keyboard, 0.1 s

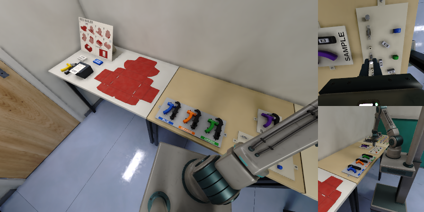R 633 670 196, 1 100 1, -46 1 -89, 12. Base. Camera 1563, 0 84 55, 100 0 0

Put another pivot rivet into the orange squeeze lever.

> a26 w14 x12
